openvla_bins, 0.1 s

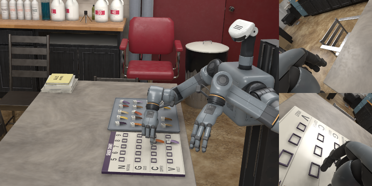R 57 218 1821, -2 95 32, -29 30 -91, 23, tips 17 19 123, 26 73 125, 6 44 74, -13 40 67. L 225 171 1385, -2 94 34, 54 -28 80, 96, tips 17 13 122, 29 -106 123, 6 -107 125, -18 -107 121. Base. Camera 1633, 2 -94 -34

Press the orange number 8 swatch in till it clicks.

129 120 125 128 128 128 53 128 128 128 128 128 128 128 128 128 128 128 128 128 128 128 128 128 128 255 128 128 128 128 128 128 128 128 128 128 128 128 128 128 128
